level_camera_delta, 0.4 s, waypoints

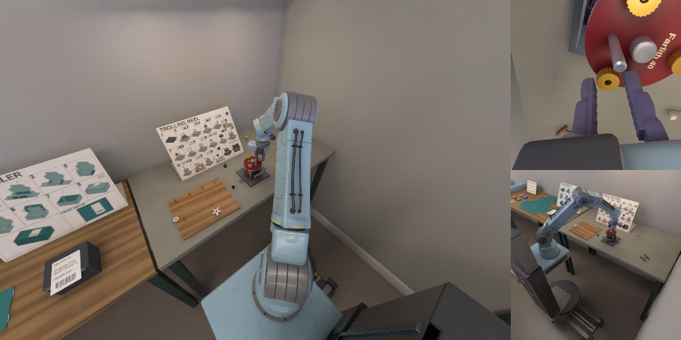R 36 589 690, 0 100 0, -91 0 41, 26. Base. Camera 1512, 0 70 71, 100 0 0

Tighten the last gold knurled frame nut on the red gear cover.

R500505500500501500499 B500500500
